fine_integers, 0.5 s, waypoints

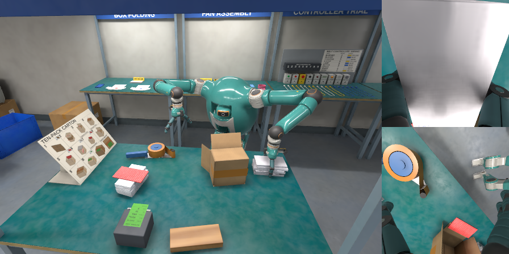R 505 -114 167, 0 0 -100, -98 18 0, 126, tips 0 -101 127, 12 100 130, -12 99 130. L 380 439 17, 0 -1 -100, 88 47 0, 94, tips 0 55 146, 12 -55 147, -12 -56 147. Base. Camera 1373 611 765, -72 -52 -46, -58 81 -1
50467,-11450,16729,20127,-24102,11,12610,0,-10055,12722,1152,10049,12980,-1151,9947,13047,37976,43930,1710,16175,26889,-63,9381,0,5542,14620,1152,-5533,14697,-1151,-5567,14712,0,0,0

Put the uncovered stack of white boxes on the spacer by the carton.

50470,-11449,16719,20126,-24101,10,12610,0,-10071,12705,1151,10112,12905,-1151,10082,12934,37981,43934,1700,16292,26826,-69,6934,0,4188,14599,1152,-4531,14679,-1151,-4471,14700,16,-2,3
